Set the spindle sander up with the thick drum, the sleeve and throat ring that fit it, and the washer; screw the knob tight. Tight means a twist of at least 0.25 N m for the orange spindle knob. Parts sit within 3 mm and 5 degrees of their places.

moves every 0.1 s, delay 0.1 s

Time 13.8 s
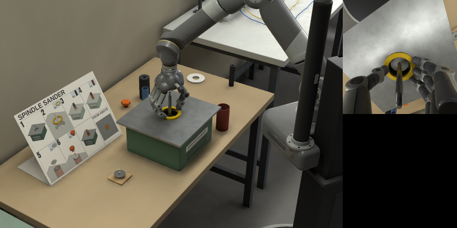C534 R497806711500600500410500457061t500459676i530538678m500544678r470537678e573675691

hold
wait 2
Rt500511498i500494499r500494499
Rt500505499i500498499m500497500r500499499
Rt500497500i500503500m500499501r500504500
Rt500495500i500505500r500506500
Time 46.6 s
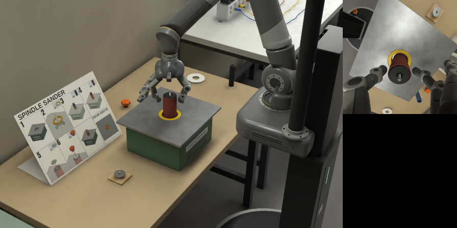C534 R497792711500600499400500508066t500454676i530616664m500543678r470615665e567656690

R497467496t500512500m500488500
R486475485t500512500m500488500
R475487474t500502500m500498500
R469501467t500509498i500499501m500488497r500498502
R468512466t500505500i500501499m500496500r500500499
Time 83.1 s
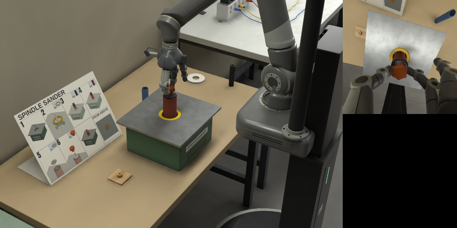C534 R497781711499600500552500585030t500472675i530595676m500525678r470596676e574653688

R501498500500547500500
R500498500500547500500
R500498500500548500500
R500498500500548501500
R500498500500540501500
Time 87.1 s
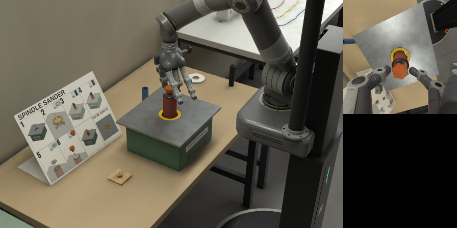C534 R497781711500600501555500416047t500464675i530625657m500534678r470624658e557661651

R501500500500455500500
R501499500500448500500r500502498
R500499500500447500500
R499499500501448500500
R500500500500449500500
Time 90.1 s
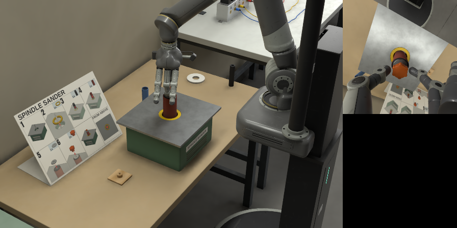C534 R498781711502600500493500400047t500464675i530625657m500534678r470623659e570653680

R500500500500462500500
R500500500500478500500
R500500500500486501500
R500500500500487501500
R500499500500487500500
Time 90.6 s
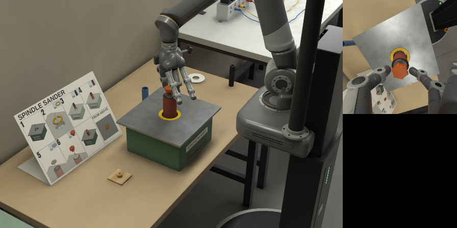C534 R498781711500600501555500416047t500464675i530625657m500534678r470623659e571653681

R499499500500488500500
R499500500500488500500
R500500500500488500500r500502498
R501500500500489500500t500504500m500495500e503500509
R501501500500492500500e505500515
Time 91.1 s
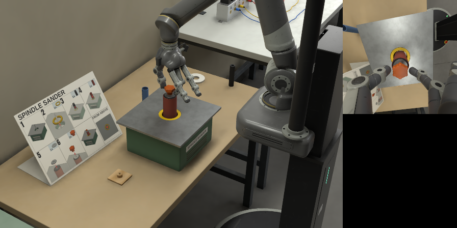C534 R497781711500600501574500432046t500464675i530625657m500534678r470622659e572653683

R501500501500494500500t500504500m500495500e505500516
R500500500500494500500t500504500m500495500e505501514
R500500500500494500500t500504500m500495500e504501514
R500500500500495500500t500504500m500500501e505501514
R500500501500495500500t500500501m500498499e505502515
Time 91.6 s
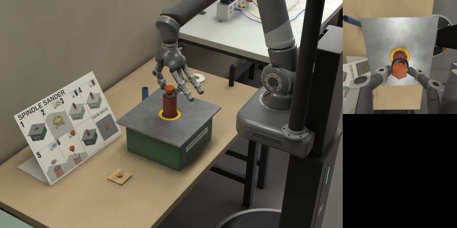C534 R498781711500600501582500442035t500470676i530625657m500528678r470622660e575653691

R500501500500494500500t500509497i500497502m500483494r500501499e504503515
R500500500500494500500t500518494i500494505m500469488r500497502e505502515
R500500500500494500500t500523491i500493506m500463484r500493505e505503515
R500500500500494500500i500492506r500493506e504503515
R499499500500494500500t500524491i500492506m500463484r500495503e504503515
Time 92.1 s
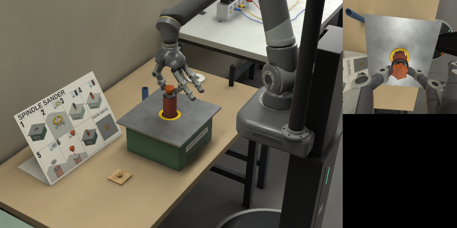C534 R498781711500600501587500451031t500471675i530620661m500526677r470615665e577655698

R499500500500495500500i500492506r500498501e504504516
R500500500500494500500i500492505r500497502e505504516
R500499500500494500500i500492505r500493504e505504516
R500500500500494500500i500492505e505505516
R500500500500494500500i500492505e505506517
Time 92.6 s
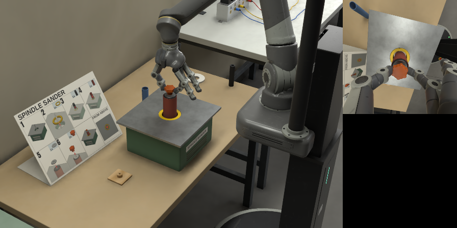C534 R498781711501600502592500462031t500472675i530606671m500526678r470605671e580657708

R500499500500495500500r500495502e505506517
R499499500499496500500e504504511
Ri500499500r500495502e502501504
Rm500463483r500495502
hold
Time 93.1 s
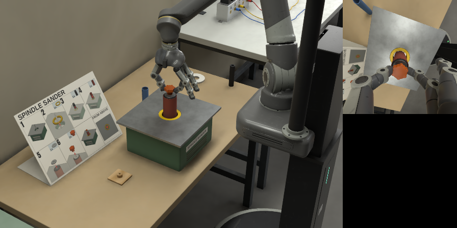C534 R498781711500600501595500469031t500472675i530599675m500526678r470598675e581659713

R500499500501501501500i500498501
R500499500501517501500
R500499500500538500500
R499499500500549500500
R499499500500552500500
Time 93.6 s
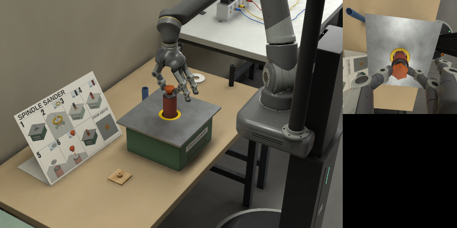C534 R498781711501600501576500435031t500472675i530597676m500526678r470595676e579657708

R499499501500553501500
R499499501500553501500
R499499501500552500500
R499499501500552500500
R499499501501552500500
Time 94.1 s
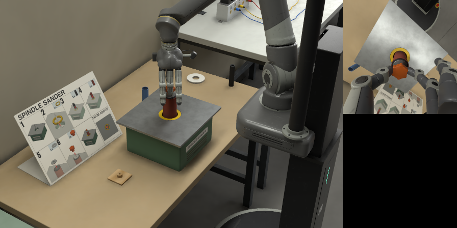C534 R498781711502600500484500401031t500472675i530597676m500526678r470595676e577655701

R499499501501552500500
R499499501500552500500
R500499502500551501500
R500499502501550500500
R500499501501549500500e499499496
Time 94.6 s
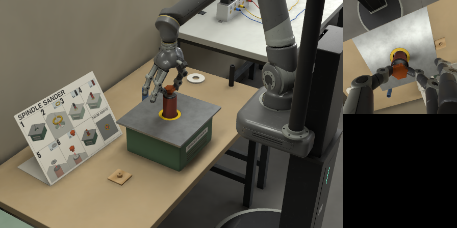C534 R498781711501600499408500462031t500472675i530597676m500526678r470595676e576654696

R500499502500549500500
R500499502500550500500
R500499502500550500500
R500499502500548500500
R501499501500547500500
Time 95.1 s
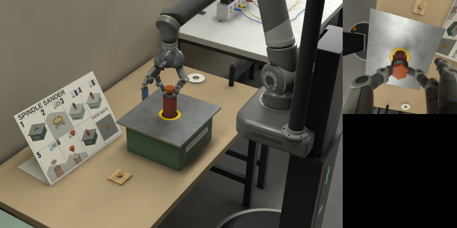C534 R497781711500600498416501554031t500472675i530597676m500526678r470595676e575654693

R501499501500547500500
R501499501500548500500
R501499501500548500500
R501499501500548500500
R501499501500547500500
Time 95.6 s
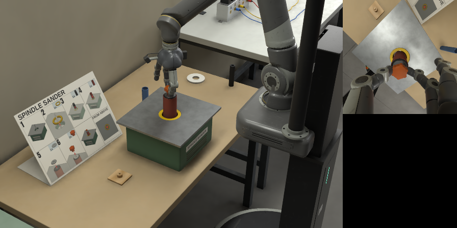C534 R497781711499600499493501600031t500472675i530597676m500526678r470595676e575653689

R501499501500547500500
R501499500500548500500
R500499500500548500500
R500499500500547500500
R500499500500547500500
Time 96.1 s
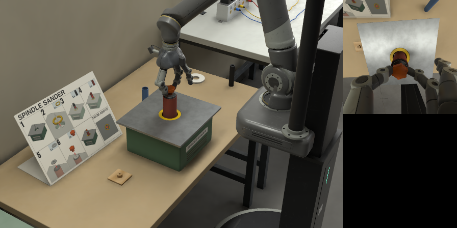C534 R497781711499600501576500565031t500472675i530597676m500526678r470595676e574653687

R500499500500548500500
R500499500500548500500
R500499500500544501500
R500499500500529501500
R500499500500514500500
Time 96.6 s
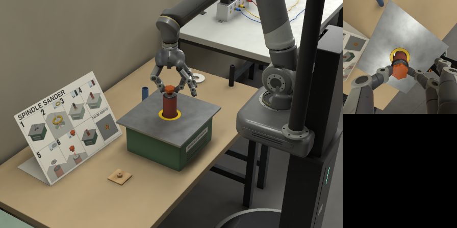C534 R498781711500600501599501483031t500472675i530597676m500526678r470595676e573653685

R499499500500507500500
R499499500500505500500
R500499500500505500500
R500499500500506501500
R500499500500506501500e503500503
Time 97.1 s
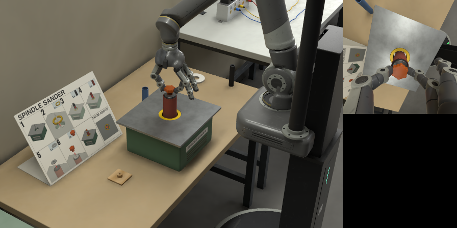C534 R498781711500600501595500469031t500472675i530597676m500526678r470595676e573653685

R499499500500506500500
R499499500500506500500
R500499500500506500500e499500494
R500499500500506500500e497500490
R500499500500506500500e496500489
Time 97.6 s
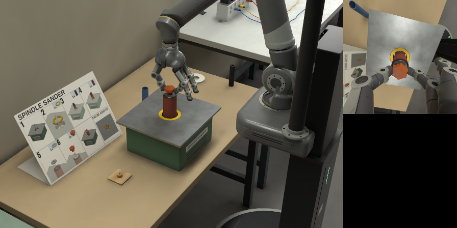C534 R498781711500600501591500459031t500472675i530597676m500526678r470595676e573653685

R500500500500506500500e496500488
R500499500500506501500e496500487
R500500500500506500500e495500487
R500500500500506500500e494501487
R499499500500506500500t500521492i500499500m500467486e495501486
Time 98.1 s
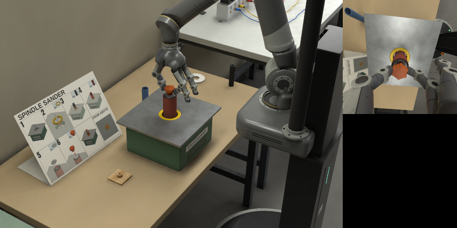C534 R498781711501600501585500448031t500472675i530597676m500526678r470595676e569653677

R500500500501507500500t500510497m500484495e494502484
R500500500501508500500t500499500i500501500m500500501e493502482
R500500500500509500500t500498500i500501500m500501500e491503481
R499500500500509500500t500497500m500502500e491504480
R500500500500509500500t500497500m500503499e491505480
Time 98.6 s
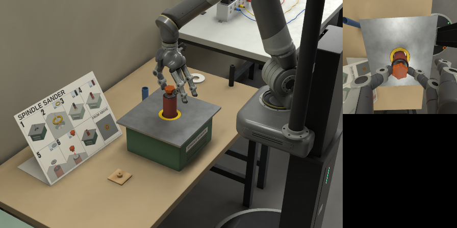C534 R498781711501600501578500437035t500470676i530597676m500528679r470595676e566654669

R500500500500509500500t500495500i500510494m500506499r500511494e491505481
R500501500500509500500i500516491m500505500r500520489e491506481
R500501501500509500500t500497500i500516490r500520488e490507481
R501500500500509500500t500498500i500514490r500517488e490507481
R500500500500509500500i500510492r500511492e491507481
